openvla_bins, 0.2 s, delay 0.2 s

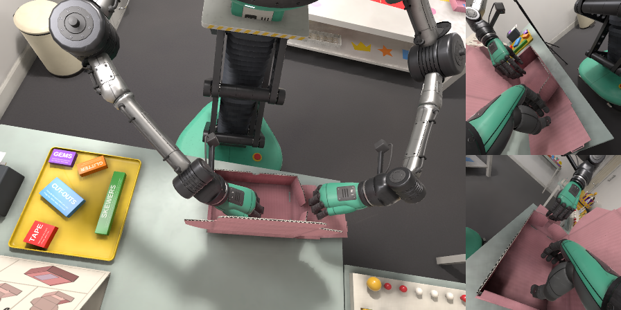R 10 129 728, -10 41 91, 98 17 4, 60, tips 15 9 125, 21 84 126, 4 85 125, -12 85 122, -27 87 109. L 239 125 756, -3 43 90, 100 7 1, 5, tips 15 -37 125, 21 -57 125, 4 -57 125, -12 -57 122, -28 -59 109. Base. Camera 1524, 10 -42 -90

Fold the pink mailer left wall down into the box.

127 133 138 128 128 128 160 128 128 128 128 128 128 128 128 128 128 128 128 128 128 128 126 128 130 128 128 128 13 128 128 128 128 128 128 128 128 128 128 128 128 128 128 128 128 128 128
